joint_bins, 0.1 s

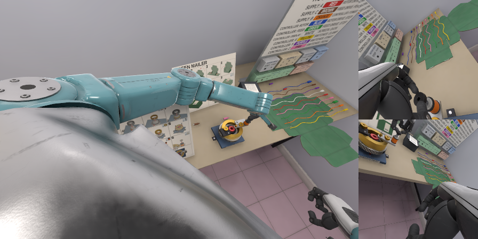R joints 8 84 -44 131 23 -41 60, 340 -329 163, 0 0 -100, 98 20 0, 16, tips 16 25 107, 17 69 107, 6 43 74. L joints 69 0 -89 58 35 -58 64, 575 -36 149, 1 1 -100, -99 15 0, 9, tips 18 -30 106, 18 -65 107, 7 -43 72. Torso joints 432. Base. Head 39 58. Camera 86 43 674, 41 33 -85, 63 -78 0

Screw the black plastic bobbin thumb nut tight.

128 128 128 128 128 128 128 42 128 128 128 128 128 128 128 128 128 130 132 126 125 155 145 82 0 128 127 128 128 128 128 128 128 127 128 128 128 128 128 128
